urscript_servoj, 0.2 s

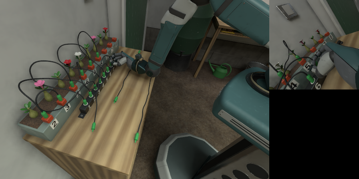R joints -23 61 109 -74 84, 645 282 916, 50 86 -15, 87 -50 2, 0, tips 18 38 106, 19 52 108, 7 45 62. Torso joints 657. Base. Camera 112 580 1335, 50 -47 -72, -64 -77 6
servoj([-0.3957, 1.0623, 1.8986, -1.2829, 1.4706])
rq_move(255)
set_thumb([0.018, 0.038, 0.106])
set_index([0.019, 0.052, 0.108])
set_middle([0.007, 0.045, 0.062])
set_torso([0.657])
set_base([0.000, 0.000, 0.0000])

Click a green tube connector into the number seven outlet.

servoj([-0.3959, 1.0778, 1.8877, -1.2850, 1.4701])
rq_move(253)
set_thumb([0.018, 0.044, 0.103])
set_index([0.020, 0.045, 0.104])
set_base([0.000, 0.000, -0.0003])
